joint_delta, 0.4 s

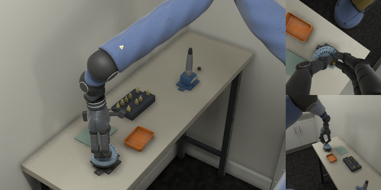R joints 125 -3 -120 94 -55 39 55, 675 201 91, -11 -2 -99, -68 73 6, 7, tips 0 -15 176, 15 13 177, -15 16 178. Torso joints 572. Base. Camera -181 795 1126, 59 -52 -62, -67 -75 0

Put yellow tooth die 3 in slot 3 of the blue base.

R495510501507514487484493t500503499i500500500m500496499 B500500500
